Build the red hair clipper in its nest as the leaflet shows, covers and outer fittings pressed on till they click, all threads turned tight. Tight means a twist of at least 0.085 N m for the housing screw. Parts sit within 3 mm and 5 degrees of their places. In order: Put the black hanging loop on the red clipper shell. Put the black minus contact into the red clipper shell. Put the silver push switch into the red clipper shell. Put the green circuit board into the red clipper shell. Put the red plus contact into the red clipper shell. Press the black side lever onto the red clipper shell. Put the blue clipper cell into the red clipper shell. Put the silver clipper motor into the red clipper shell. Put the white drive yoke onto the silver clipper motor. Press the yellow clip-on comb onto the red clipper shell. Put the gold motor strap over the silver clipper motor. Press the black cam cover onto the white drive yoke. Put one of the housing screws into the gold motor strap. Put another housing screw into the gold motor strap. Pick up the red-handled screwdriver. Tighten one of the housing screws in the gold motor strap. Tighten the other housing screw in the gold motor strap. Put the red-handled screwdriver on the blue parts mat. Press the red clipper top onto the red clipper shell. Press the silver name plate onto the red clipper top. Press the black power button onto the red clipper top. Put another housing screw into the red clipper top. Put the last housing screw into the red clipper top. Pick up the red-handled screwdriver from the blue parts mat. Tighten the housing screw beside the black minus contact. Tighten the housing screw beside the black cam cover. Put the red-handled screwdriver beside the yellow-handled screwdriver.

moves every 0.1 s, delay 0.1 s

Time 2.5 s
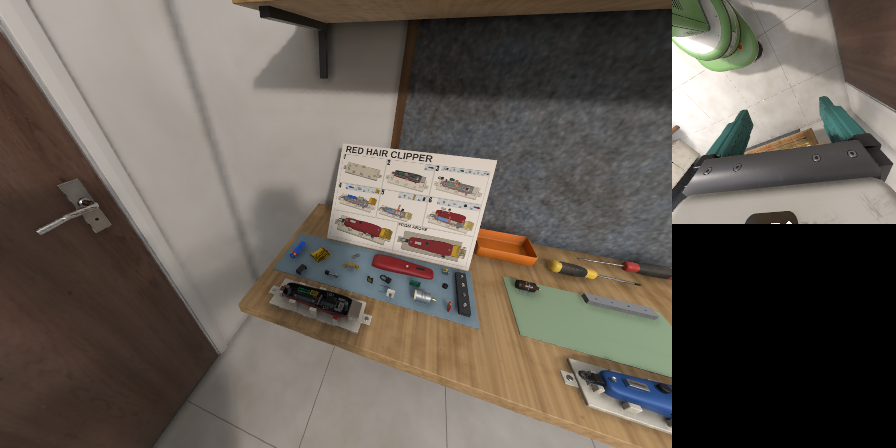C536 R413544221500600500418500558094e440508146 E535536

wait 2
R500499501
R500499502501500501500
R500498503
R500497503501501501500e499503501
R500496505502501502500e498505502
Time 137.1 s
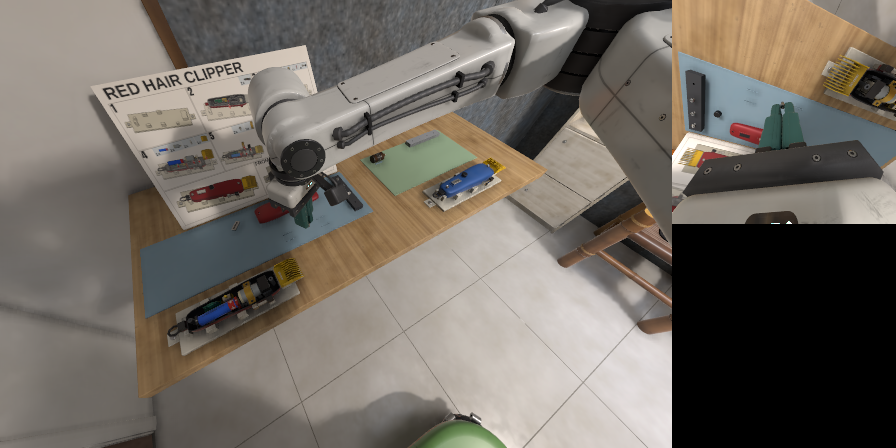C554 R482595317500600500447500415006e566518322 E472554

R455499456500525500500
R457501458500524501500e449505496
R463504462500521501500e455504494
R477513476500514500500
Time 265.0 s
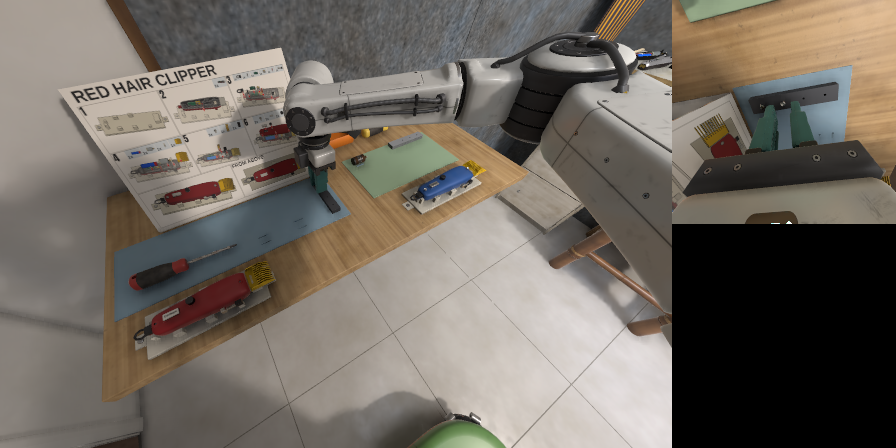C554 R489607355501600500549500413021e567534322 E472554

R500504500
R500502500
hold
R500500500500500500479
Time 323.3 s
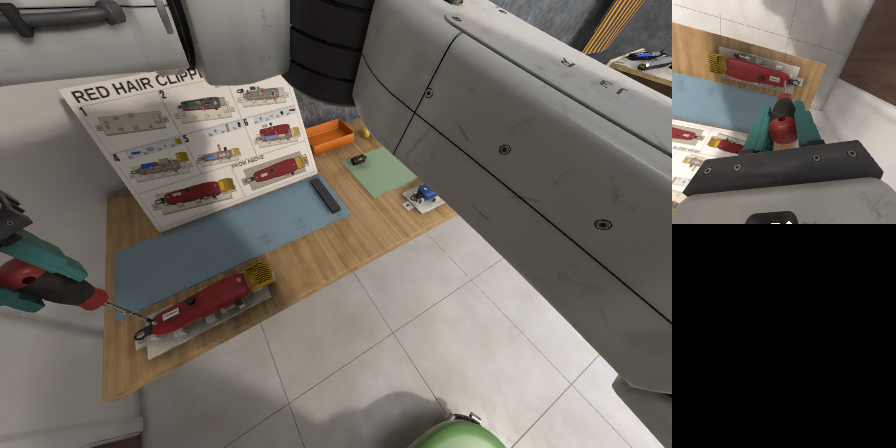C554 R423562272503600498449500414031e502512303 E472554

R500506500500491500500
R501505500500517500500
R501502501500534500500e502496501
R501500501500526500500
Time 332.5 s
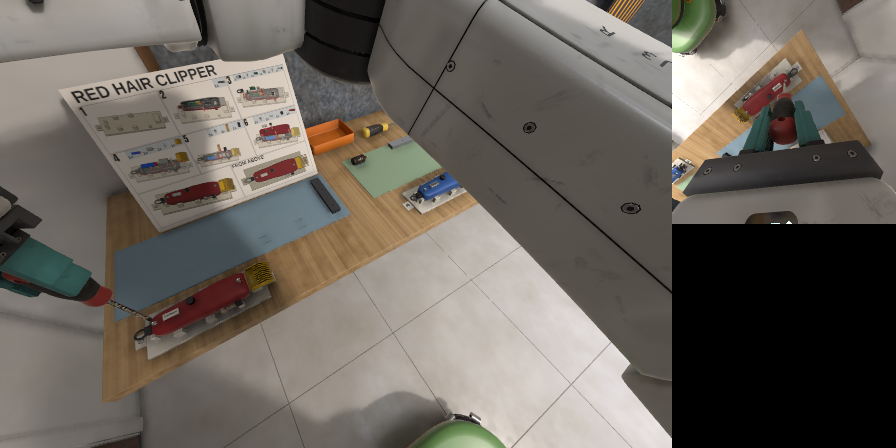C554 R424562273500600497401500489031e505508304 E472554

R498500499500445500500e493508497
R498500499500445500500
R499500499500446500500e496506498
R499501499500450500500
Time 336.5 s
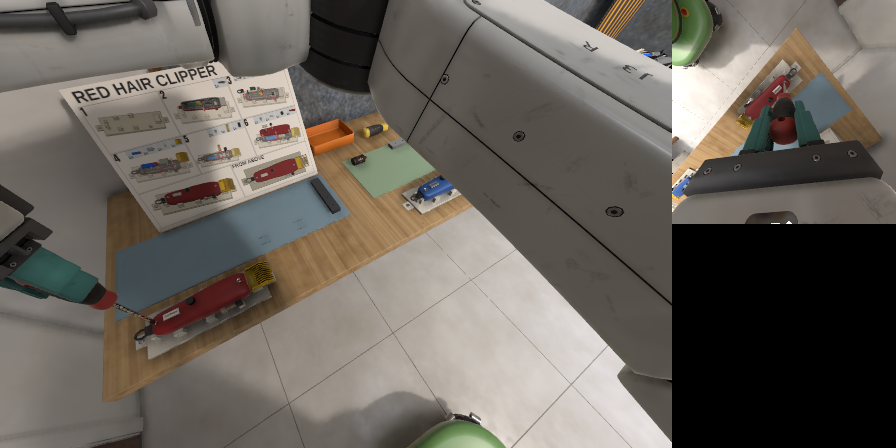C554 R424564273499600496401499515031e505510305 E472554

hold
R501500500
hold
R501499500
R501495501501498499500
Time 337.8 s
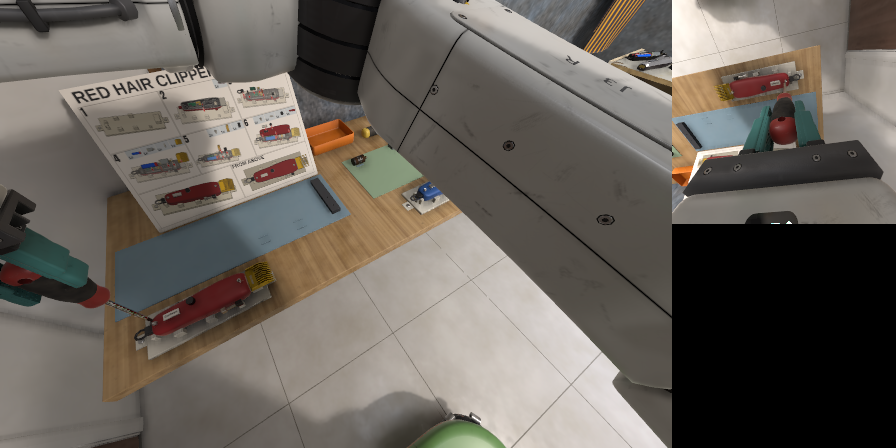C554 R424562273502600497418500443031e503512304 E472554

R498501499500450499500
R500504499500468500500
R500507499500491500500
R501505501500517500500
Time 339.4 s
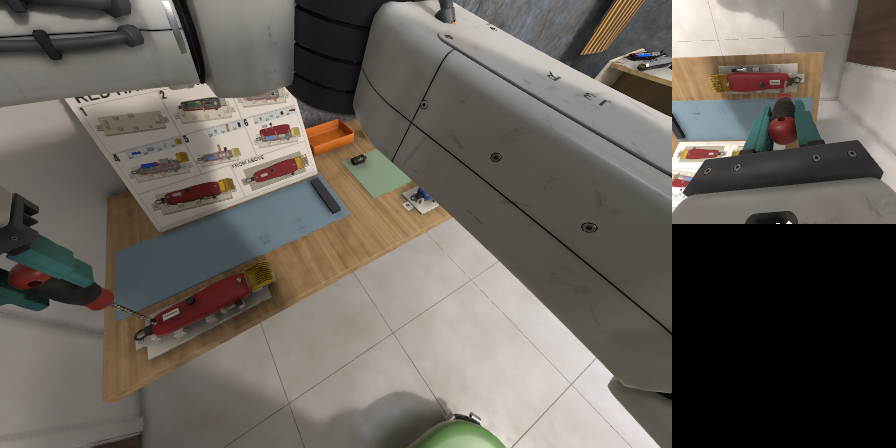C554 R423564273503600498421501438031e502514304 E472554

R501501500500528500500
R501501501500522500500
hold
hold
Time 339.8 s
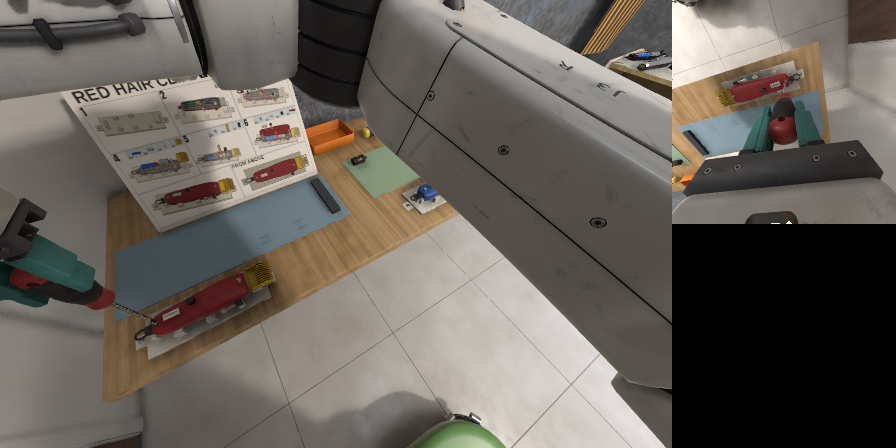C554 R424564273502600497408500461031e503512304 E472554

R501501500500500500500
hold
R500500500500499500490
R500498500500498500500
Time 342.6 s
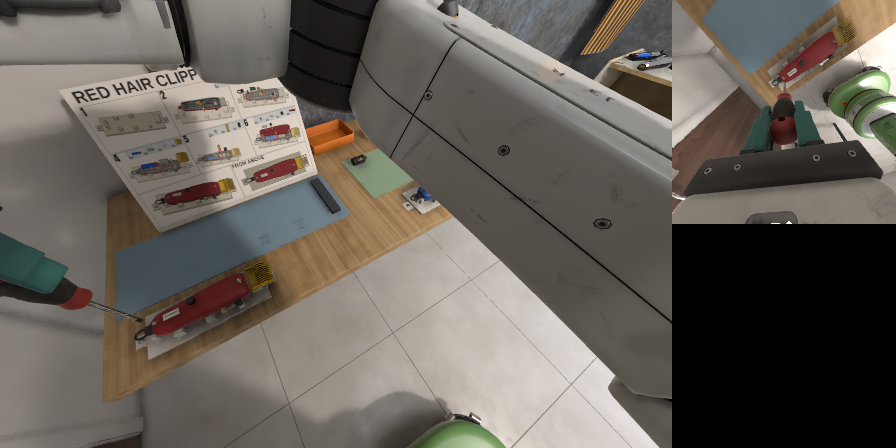C554 R423557272501600499596499527031e501514303 E472554

R500499499500445501500e500493499
R500500499500445501500e503490500
R500499500500445501500
R499500499500445500500e498508500
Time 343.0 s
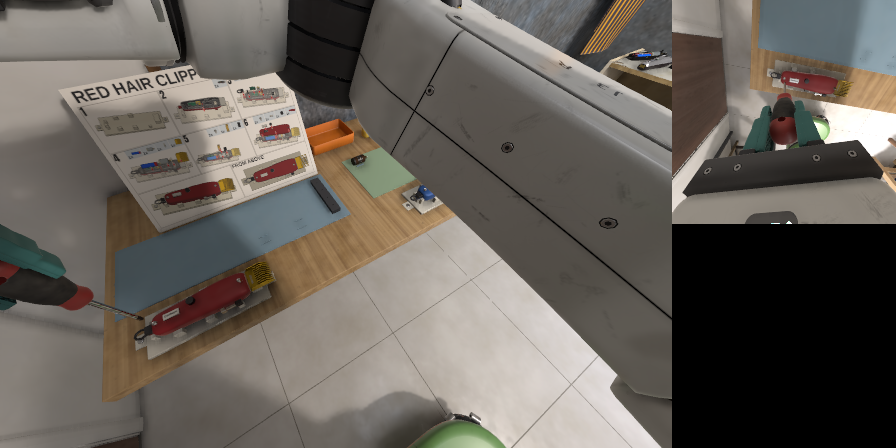C554 R423557272500600500555500583031e501512303 E472554

R499502499500447500500
R500508499500459500500e500507501
R501514500500473500500
R500510500500487500500
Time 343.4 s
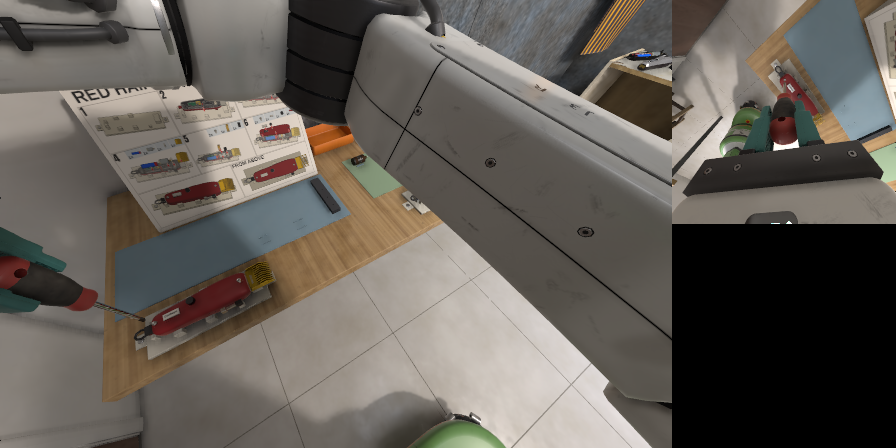C554 R423559271500600500491500600031e501515303 E472554

R500504500500496500500
hold
hold
R500499499
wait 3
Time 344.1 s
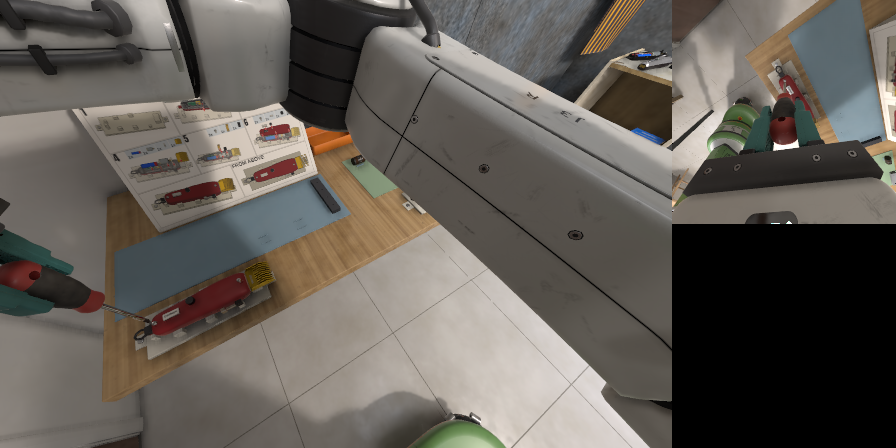C554 R422561271500600500484500599031e501517303 E472554

R501502500
R501505499
R500507499500499500500
R500507499
R500506500
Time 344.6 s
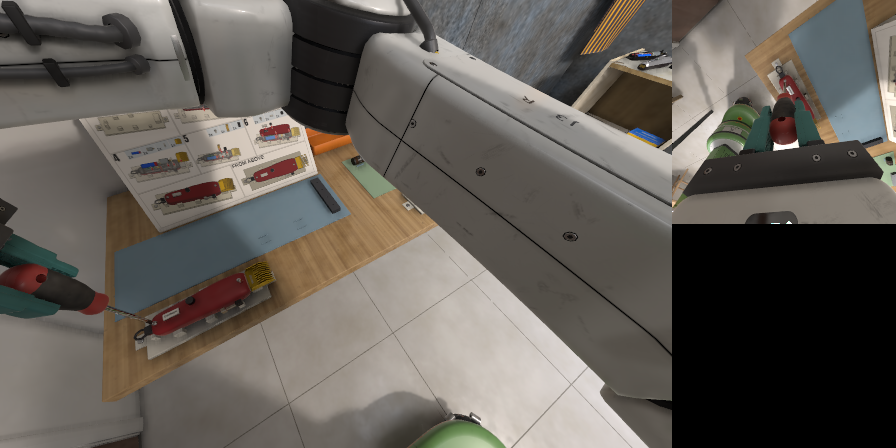C554 R423563271500600500484500599031e501518304 E472554

R500504500
hold
hold
R500502500500511500505
R500502501500520500500
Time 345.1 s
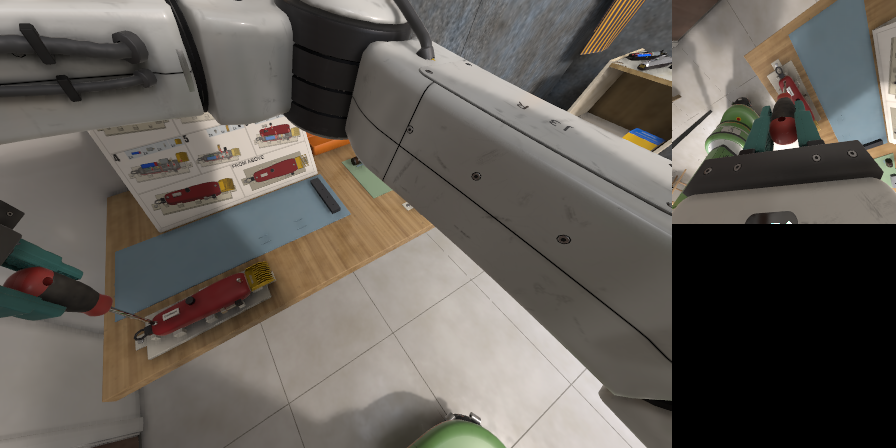C554 R422564271500600500483500599031e501519304 E472554

R500502501500516500500
hold
hold
hold
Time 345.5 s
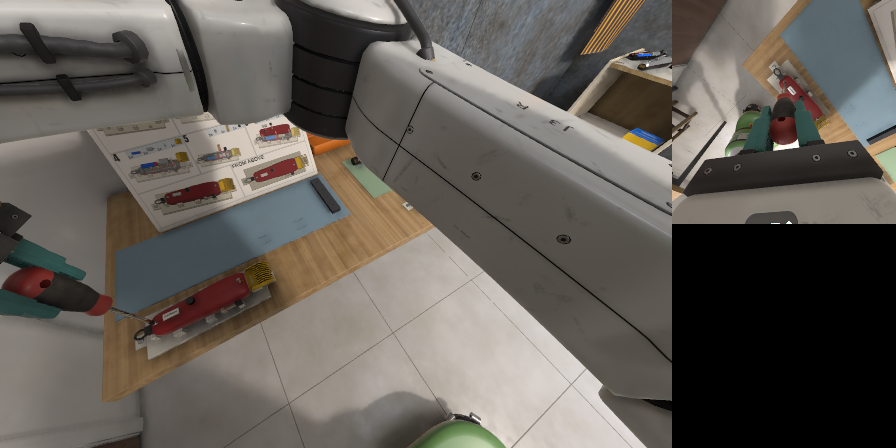C554 R422564271500600500503500600031e501519304 E472554

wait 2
R500502501500523500500e500497500
R500502501500547500500
R500502502500557500500e503494501
R501502502500557500500
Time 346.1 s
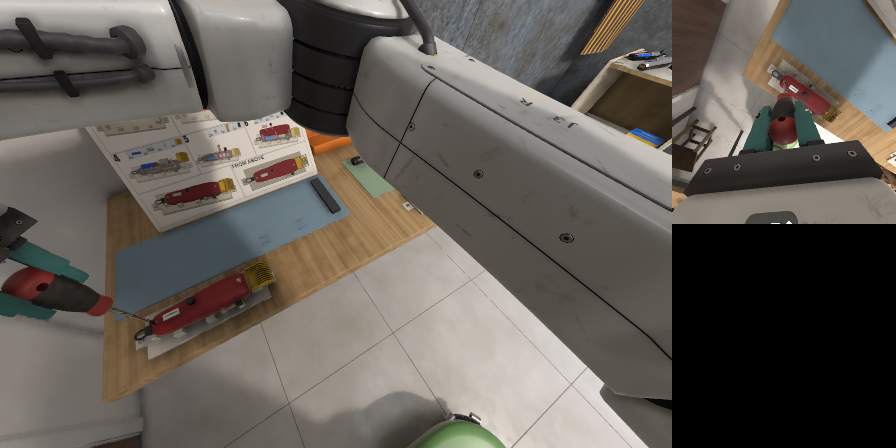C554 R422565271500600500544500590031e501518304 E472554

R501501502500557500500e503494501
R501501502500557500500
R502501501500558500500e503492501
R502501501500558500505
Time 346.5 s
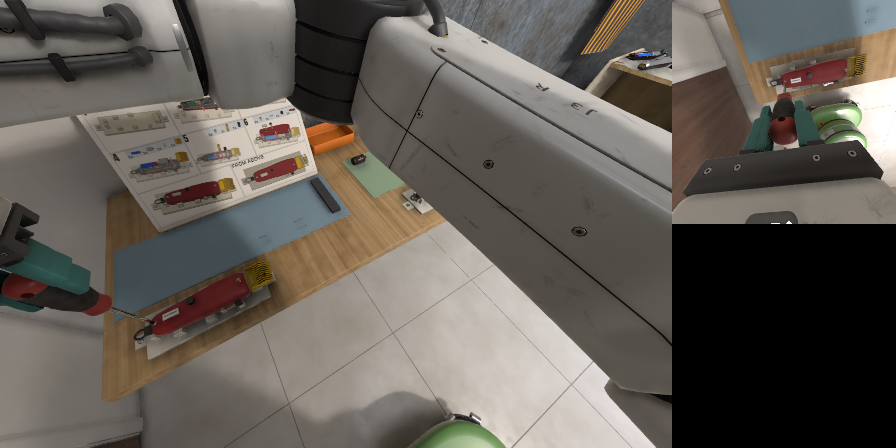C554 R422564272500600500593500538033e502516304 E472554

R501501500499560500505e504492501
R501501501499560500500
R502501501500560501500
R502501501500557501500e503493501
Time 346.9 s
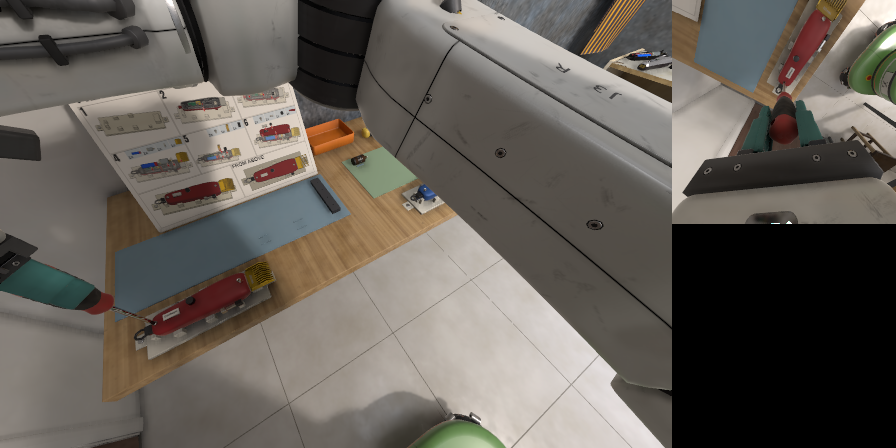C554 R423565272500600500591500458034e503512304 E472554

R501500500500536500505
R500500499500513501505
R500500499500502501505
hold
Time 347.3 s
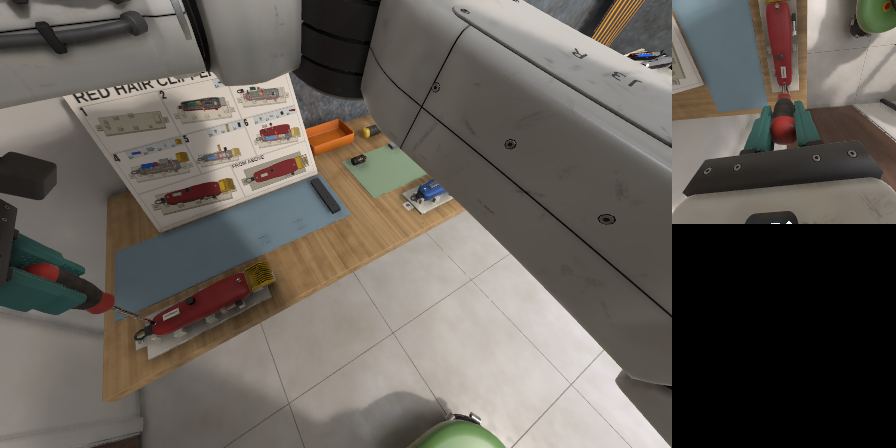C554 R424565272500600500557500418030e504510304 E472554

hold
hold
R500500500500500500505
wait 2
R500501500500511500500
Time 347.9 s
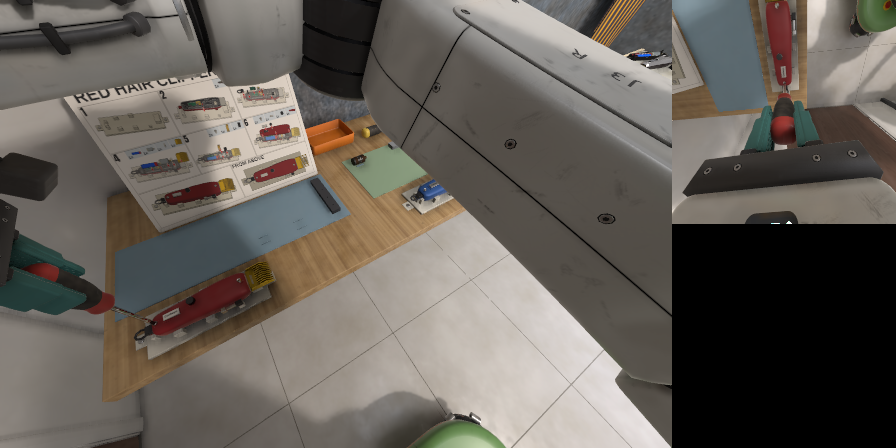C554 R424565272500600500557500418029e504511304 E472554

R500502500500520500500
R500502500500517500500
R500502500
hold
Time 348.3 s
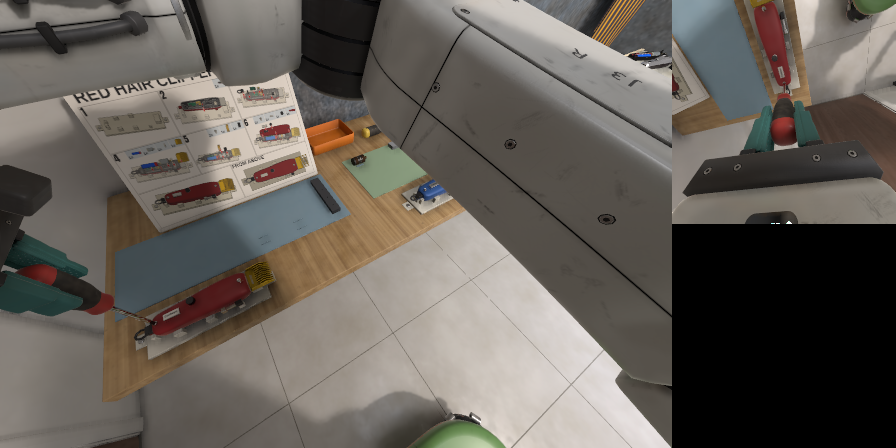C554 R424565272500600500542500409030e504510304 E472554

hold
R500500501500500500490
R500498501500497500500
R500494500501497500500
R500490500e501491498
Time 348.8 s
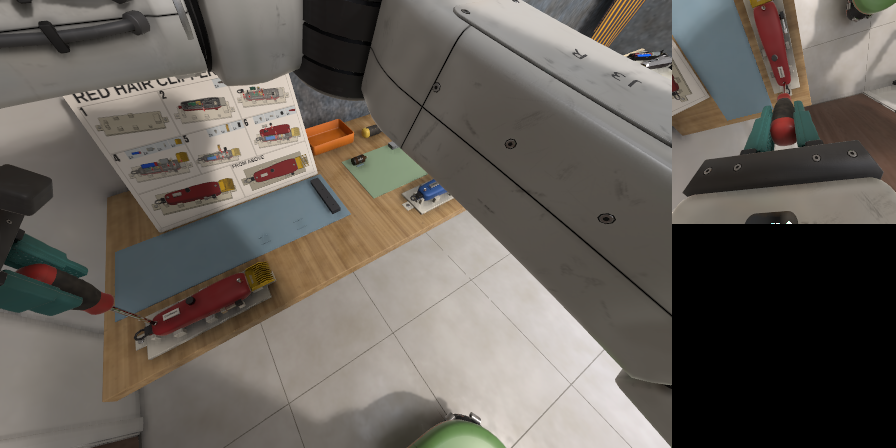C554 R424565272500600499543499410029e504511304 E472554

R500492500
R500496500
hold
hold
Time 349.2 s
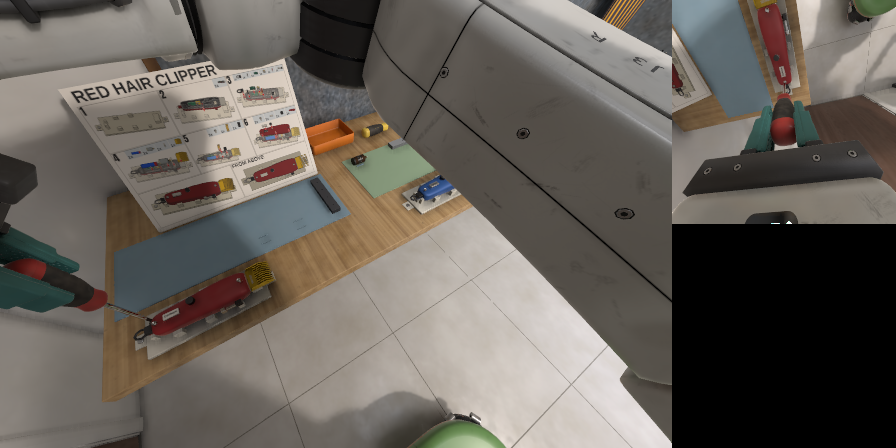C554 R424562272500600500544500410029e504508304 E472554

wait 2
R504490502500492500500
R508481504500481500500
R514484507500466500500e513498508
R518495510500453500500e516505512
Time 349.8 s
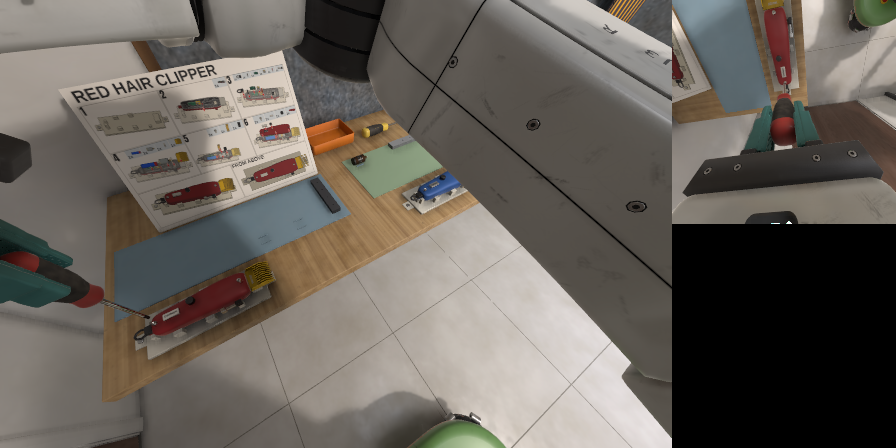C554 R425558273500600500555500417029e505507304 E472554

R521500512500447500500e519509514
R521499512500445500500e520510514
R521499511500445500500e519512513
R521500511500445500500e519511512
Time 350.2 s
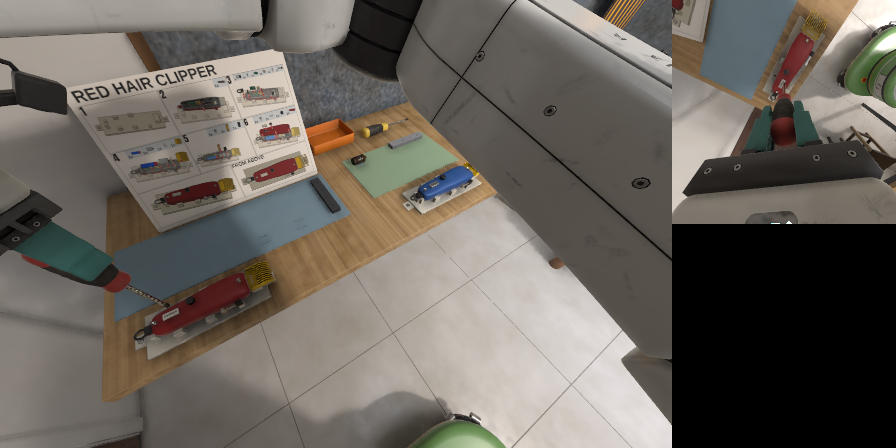C554 R434557278499600500597501476029e513510310 E472554

R521500511500445500500e519506510
R521499512500445500500e520495508
R521499512500445500500e521497508
R521500511500445500500e521505509
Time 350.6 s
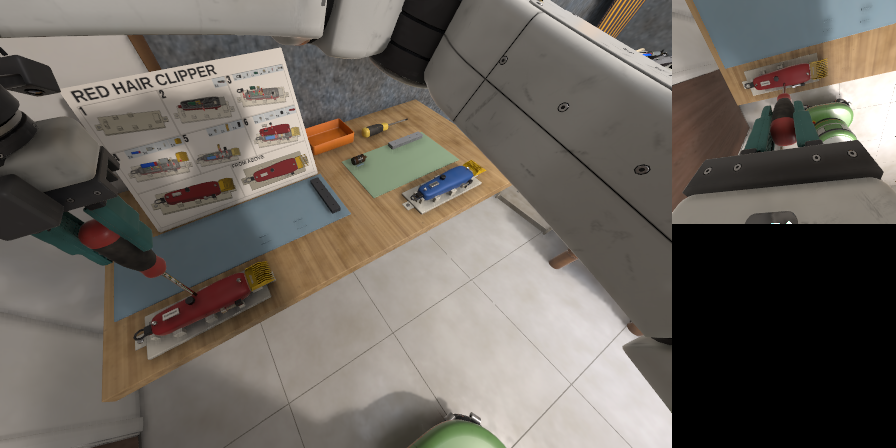C554 R443557283499600500584501554029e522512315 E472554

R521501511500446500500e522497507
R520500511501447500500e522495506
R517505509501456500500e517506506
R512510507500467500500e511512505
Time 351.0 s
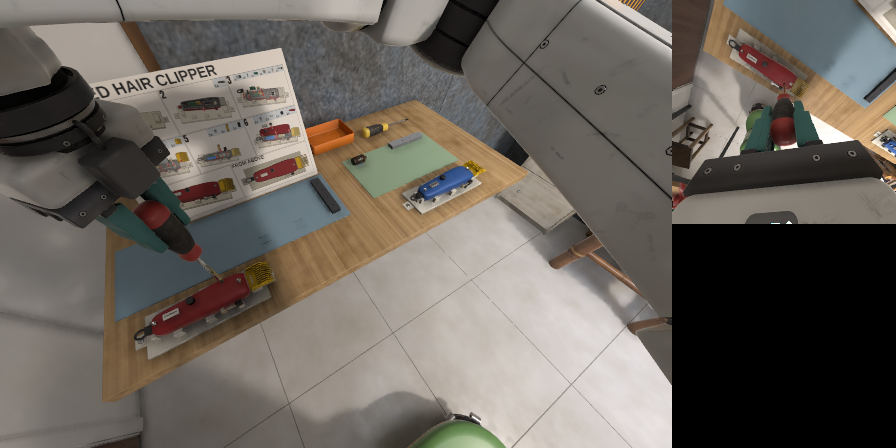C554 R452557288499600500512500599029e533513319 E472554

R506507504500482500500
hold
R500500499500499500500
hold
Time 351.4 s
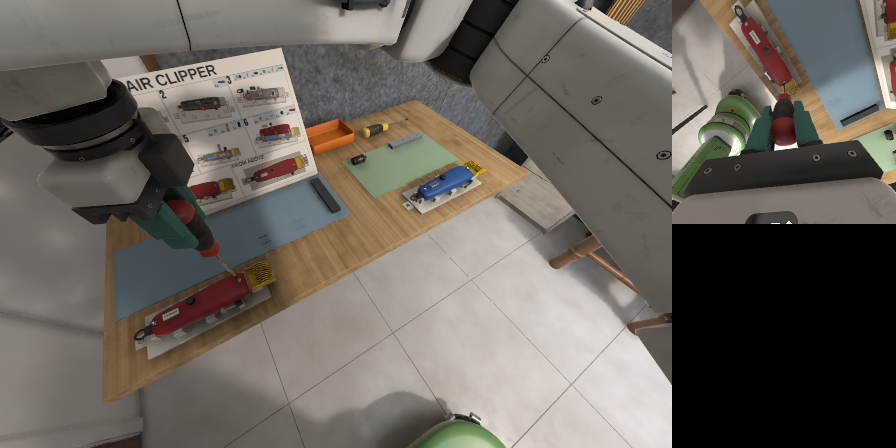C554 R455560290499600500489500599029e535515319 E472554

hold
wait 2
R500502501
R500504502
R500505501
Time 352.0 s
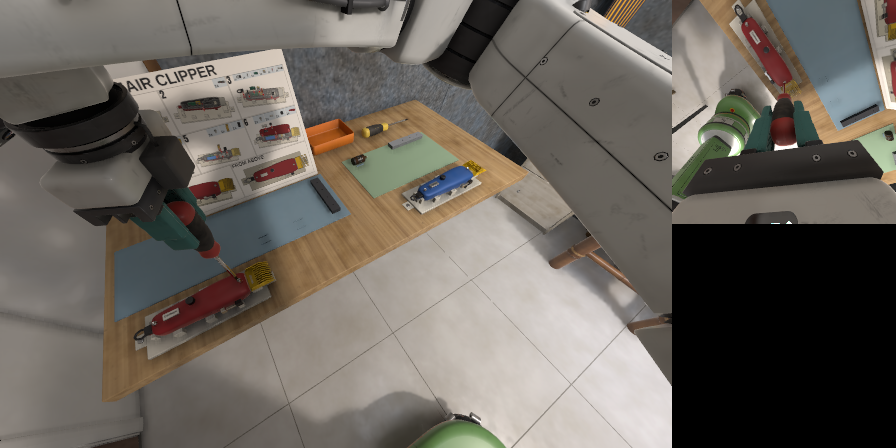C554 R455561290500600500489500599029e535515319 E472554

R500504500
R501504500
R501503500
R500503500
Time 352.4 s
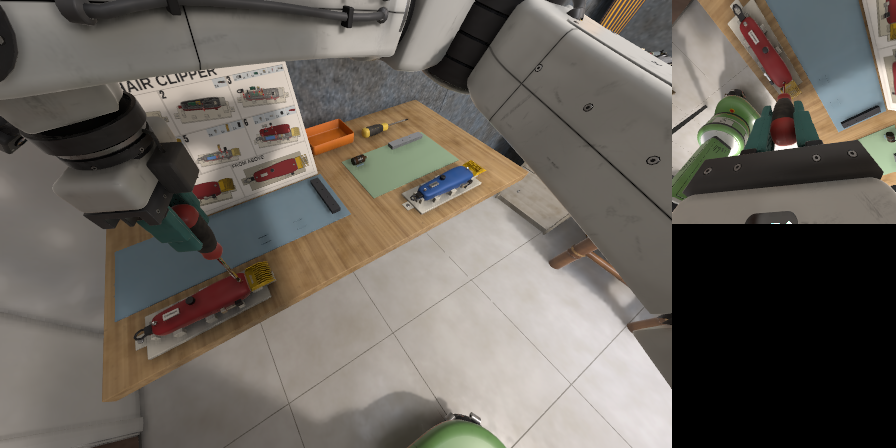C554 R455562290499600500489500599029e535517320 E472554

hold
hold
hold
R501503500500524500500
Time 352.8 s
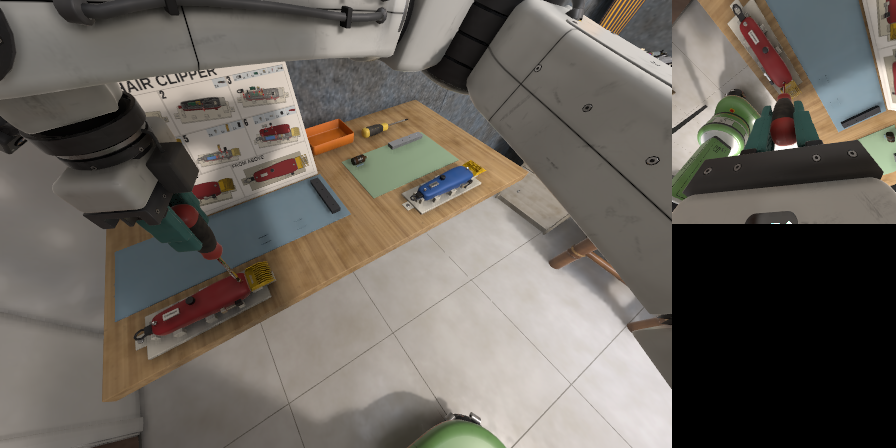C554 R454562290500600500489500599029e535517320 E472554

R501502501500548500500e504492500
R501502501500558500500
R501502501500559500500e503489499
R501502501500559499500e502486498
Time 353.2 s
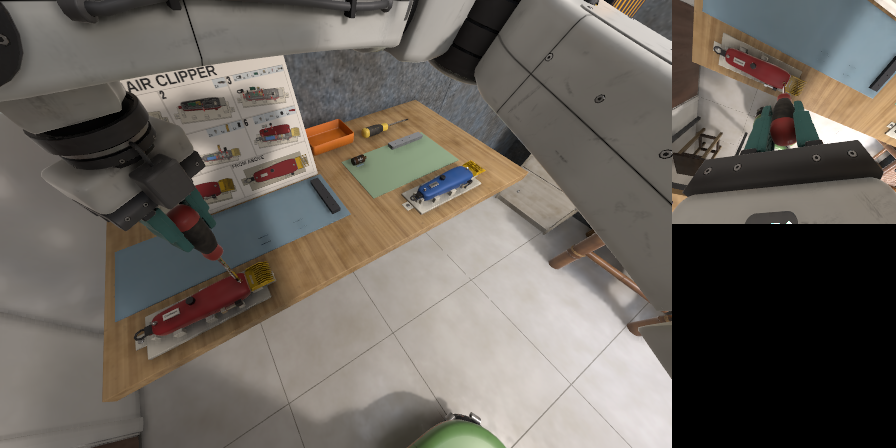C554 R455563290499600500552500585029e535514319 E472554

R501502501500559500500
R502502501500560500500e503487498
R502502500500560500500
R502502500500560500500e503485497
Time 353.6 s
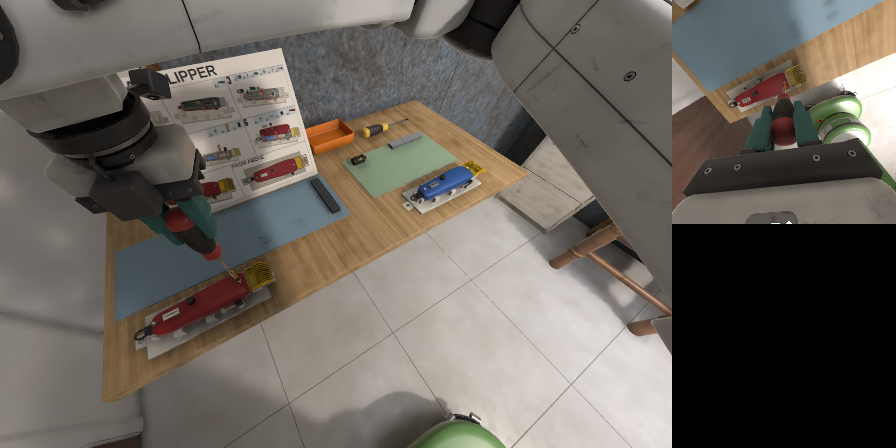C554 R455563291500600500599500515029e536509319 E472554

R502502500500559499500
R502502499500559499500e501485496
R502502499500560499500e501483495
R502502499500560500500
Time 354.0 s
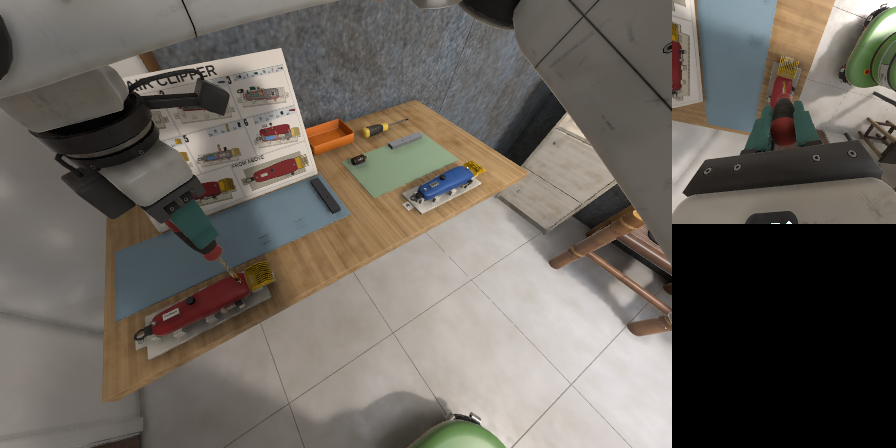C554 R456563291500600500576500435029e537502317 E472554

R502502498500560499500e501482494
R501502498500560499500
R501502498500559499500e499481492
R501502498500558499500
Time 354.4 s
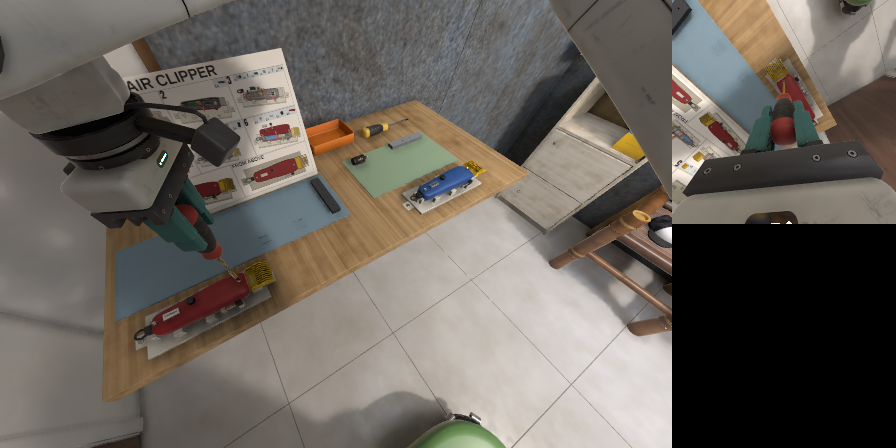C554 R456563290500600500498500400029e538495315 E472554

R500502498500557499500e498494497
R500502498500557499500
R500502499500557500500e499498499
R500502499500557500500e500502501
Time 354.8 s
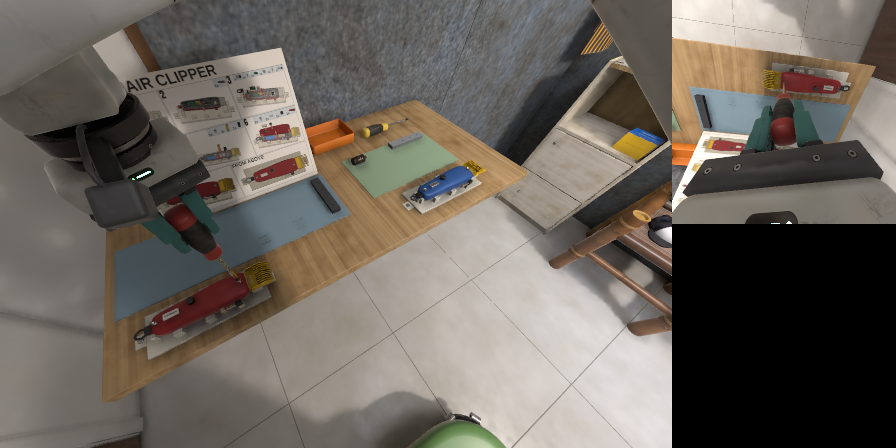C554 R456563289500600500418500442029e537490312 E472554

R499502499499557500500e499503501
R499503499499557500500e499505502
R499503499500556500500
R500502500500542500500
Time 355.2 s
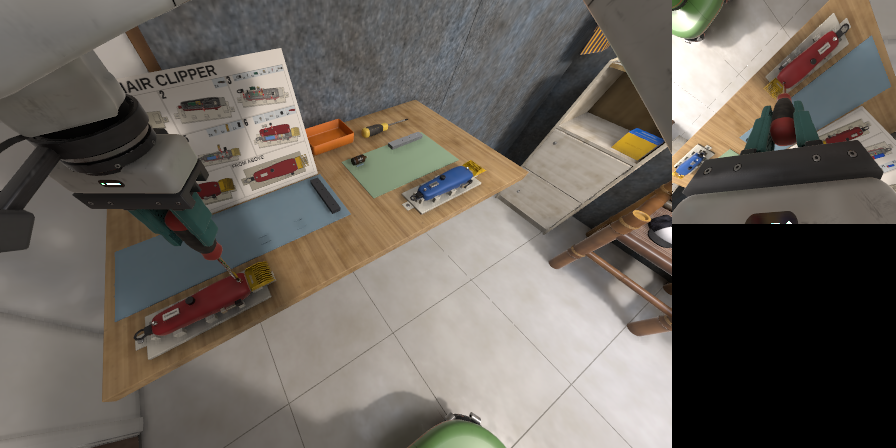C554 R455563289500600500401500511029e537491313 E472554

R500502500499520500500
hold
hold
R501501499
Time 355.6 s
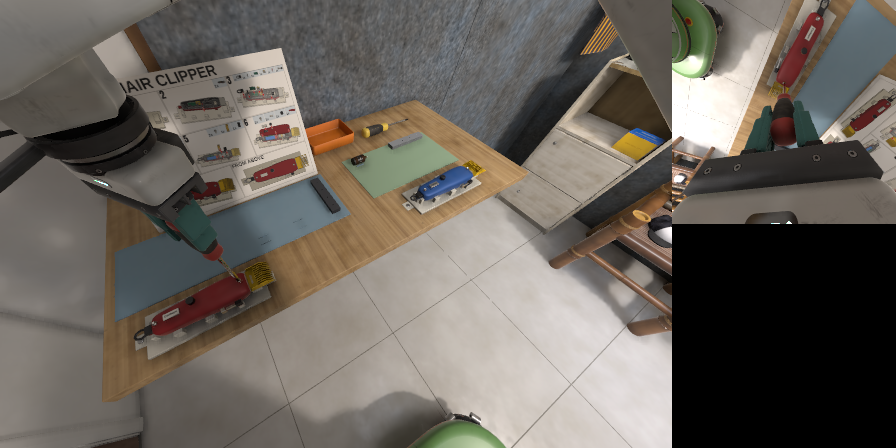C554 R455563289500600499407500537029e537489312 E472554

R501498499500498500500
R501494499500493500500e501511505
R501494500499475499500e501522510
R501497501499456500500e500524510
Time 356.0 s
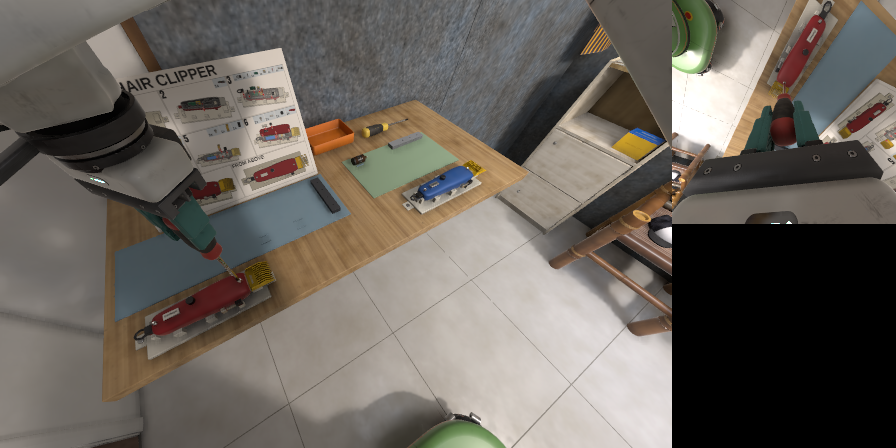C554 R455561289500600499404500529029e537490313 E472554

R501499500500445500500
R502500500501442500500e499517506
R501500501500442500500
R502500501500442500500e500517505
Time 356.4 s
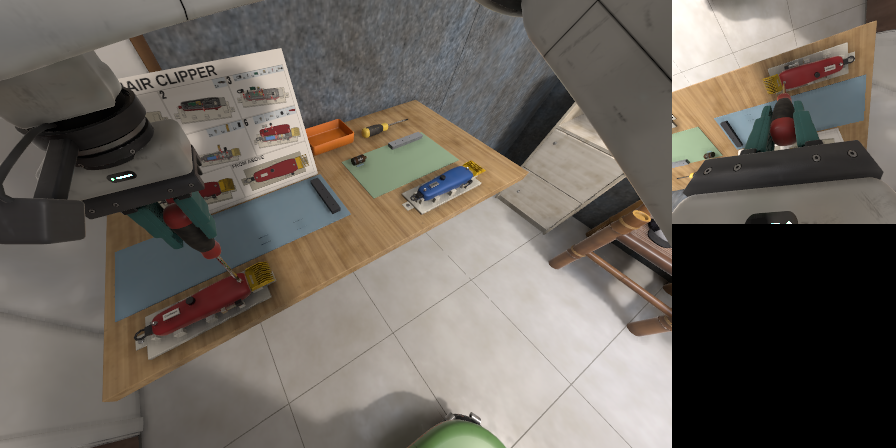C554 R456562289500600499413500451029e537500316 E472554

R501500501500443500500
R501500501500444500500e499508502
R500500501500443500500e499504501
R500499501500442500500
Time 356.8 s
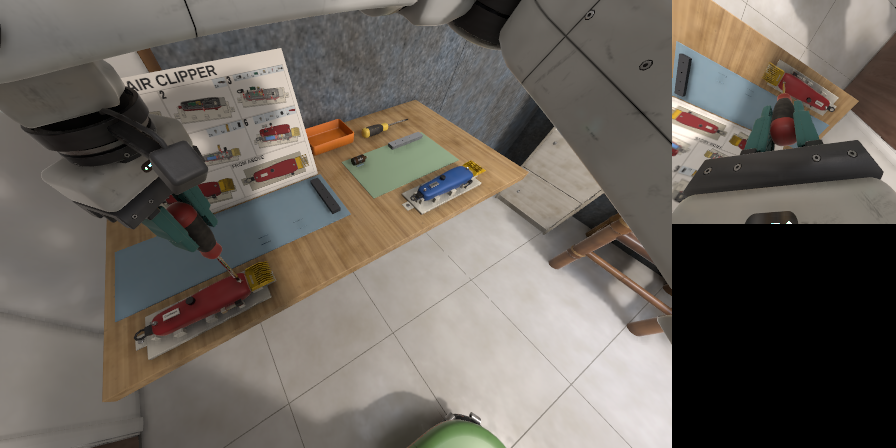C554 R456562290501600499478500403029e537506318 E472554

R500500501500442500500e498512502
R499500501500442500500
R499499501500441500500e498513502
R499500501500441500500
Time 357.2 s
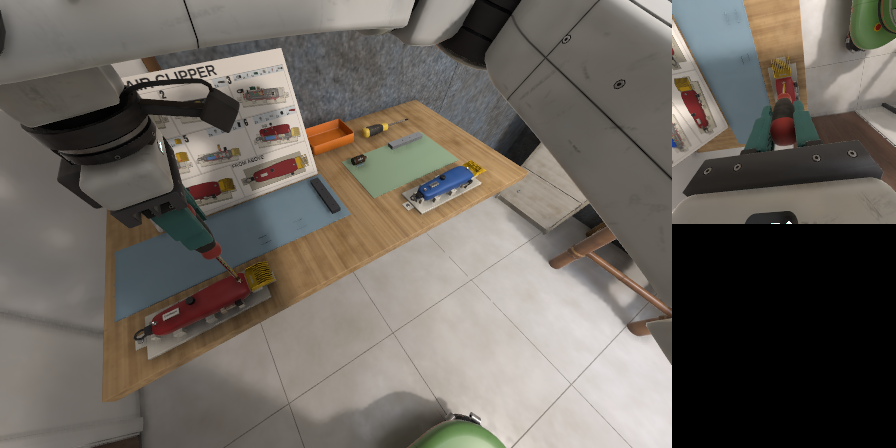C554 R456561290501600500559499420029e536511319 E472554

R499500501500442500500e499513502
R498500500500442500500
R498499500500441501500e499509501
R499500499500441501500e499503500
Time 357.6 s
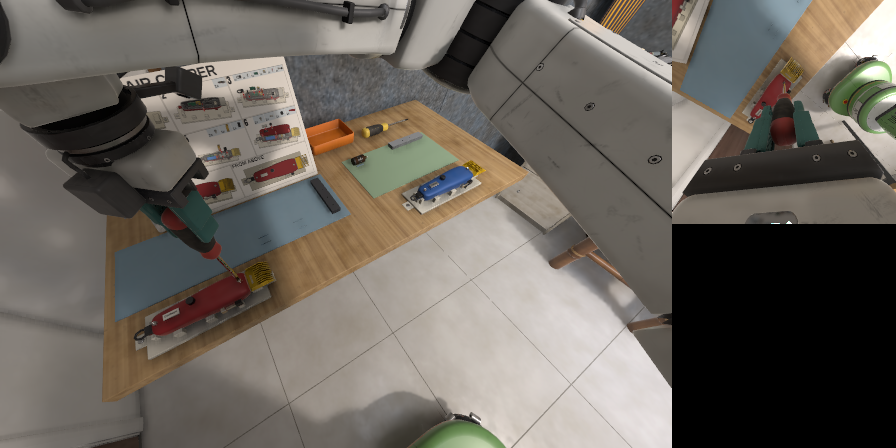C554 R455562291501600501600500493029e535517320 E472554

R499500499500442500500e499502500
R499500499500442500500e500500500
R499499499500441500500e500492499
R500499498500443500500e501497500
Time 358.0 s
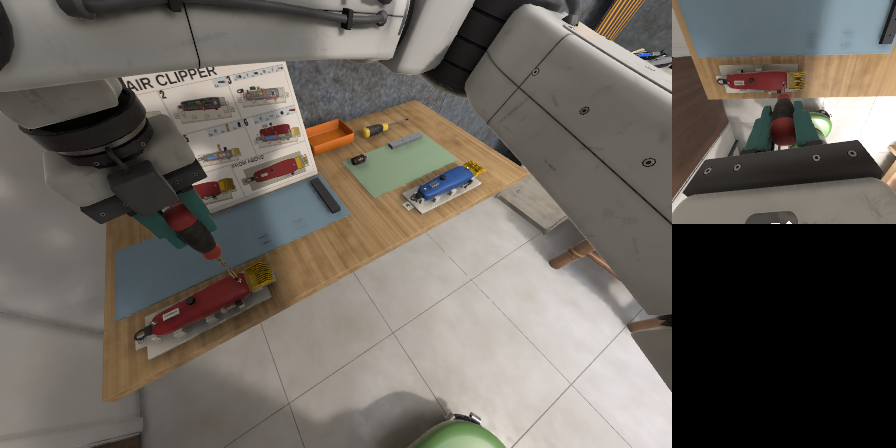C554 R455562290500600500570500571029e535518320 E472554

R500502499500461500500
R500506500
R500505500500516500500e501499500
R501503501500543500500e501491499
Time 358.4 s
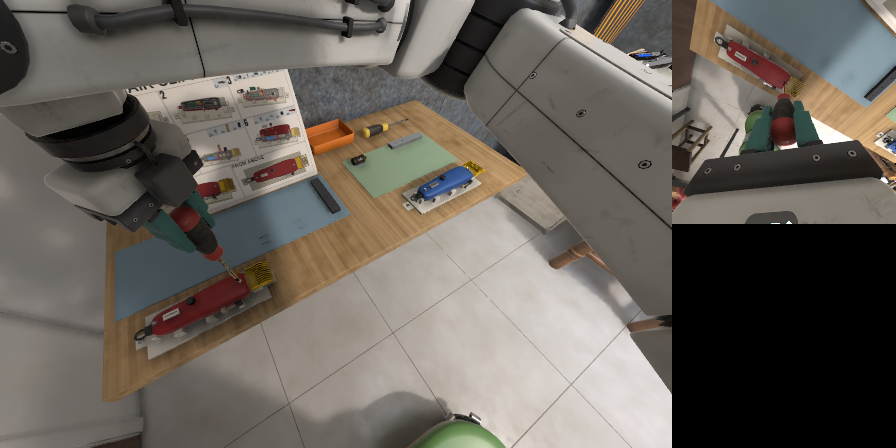C554 R455563290499600500535500594029e535518320 E472554

R501503501500556500500
R501503501500559500500e502490499
R502503501500560500500
R502503500500560500500e504489499
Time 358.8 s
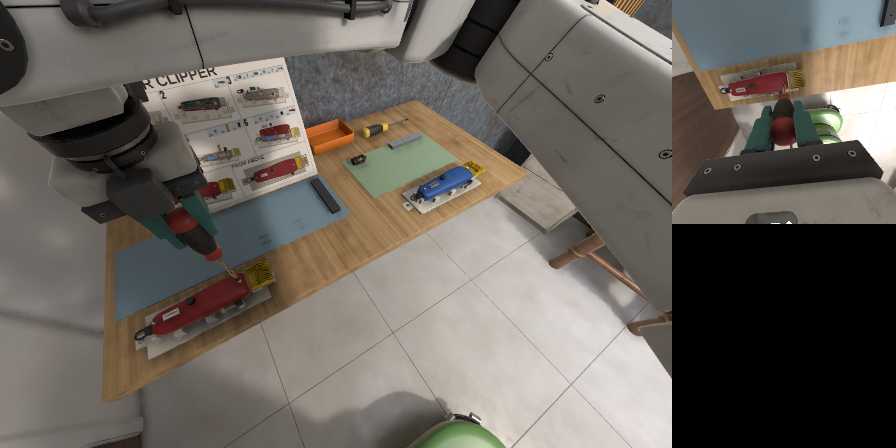C554 R455563291500600500591500541029e535514319 E472554

R502503500500560500500e503486498
R502503500500560499500
R502503500500560499500e503487498
R502503499500559500500e501494499
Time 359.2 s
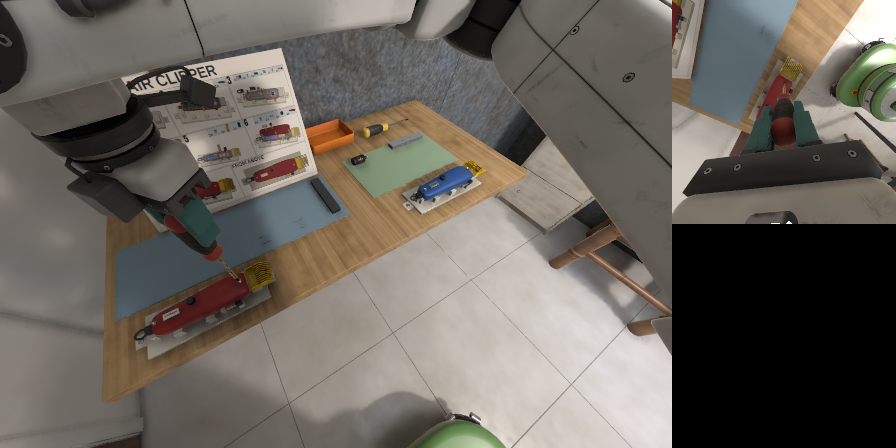C554 R456563291500600500590500457029e537509319 E472554

R502503499500558500500
R501503499500559499500
R501503498500560499500e500486496
R501503498500560499500
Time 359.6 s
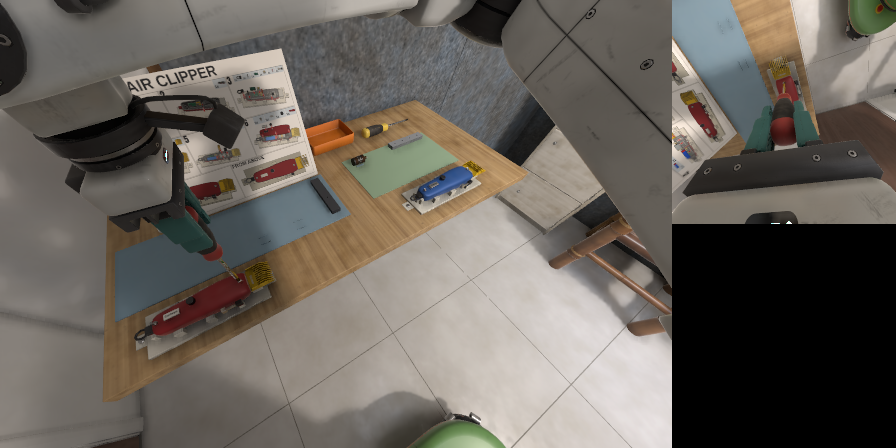C554 R456563290501600500527500404029e537506318 E472554

R501503498500560500500e501484495
R501503498500560500500
R500503498500560500500e500483494
R500503499499560499500
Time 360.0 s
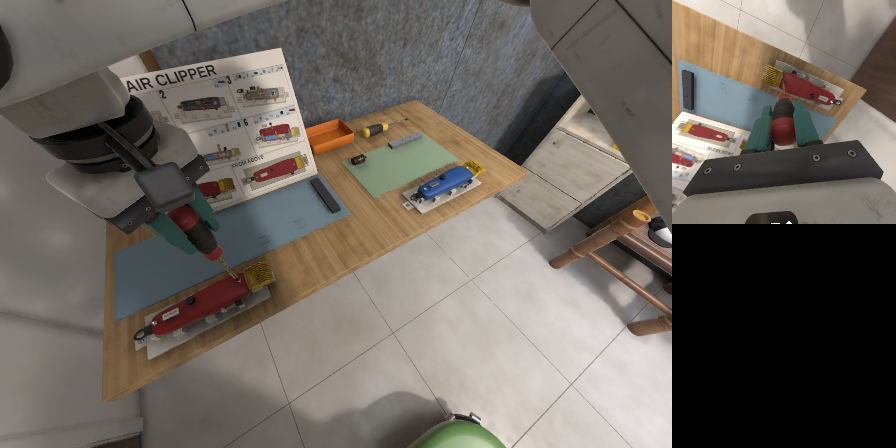C554 R456563290500600500444500417029e538498316 E472554

R499503499499561499500e498481492
R499503499500561499500
R499503499500559500500e498489495
R500503499500558500500e500504502
